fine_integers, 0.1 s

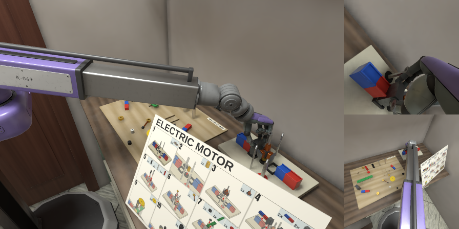R 820 -478 82, 2 -34 -94, 100 -6 4, 30, tips 16 21 122, 25 66 123, 7 66 123, -8 29 64, -17 31 57. Base. Camera 287 -799 584, 41 72 -57, 86 -51 -3
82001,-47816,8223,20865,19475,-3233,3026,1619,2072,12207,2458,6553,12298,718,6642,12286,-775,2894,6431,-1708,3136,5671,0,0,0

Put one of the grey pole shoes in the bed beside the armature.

81770,-47818,8282,20727,19162,-2650,1557,1978,5298,10998,2173,4860,11817,592,5239,11704,-796,2921,6317,-1645,3086,5798,4,4,-1
